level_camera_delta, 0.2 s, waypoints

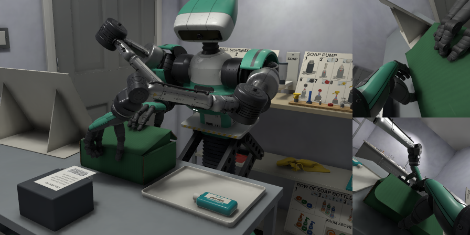R -90 322 1032, -28 76 -58, -34 -64 -69, 96, tips 16 -12 122, 21 99 126, 4 104 125, -13 106 122, -28 103 103. L -180 339 897, -1 100 -1, 88 0 -47, 49, tips 13 -15 124, 20 -80 126, 4 -79 125, -12 -79 121, -27 -81 109. Base. Camera 408, 0 25 97, 100 -2 0

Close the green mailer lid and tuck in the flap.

R490490485508500496487t497506501i500495501m500501500r500500500l500500500 L500501503500501500499t505500500i503502499m500500500r500500500l500499500 B500500500
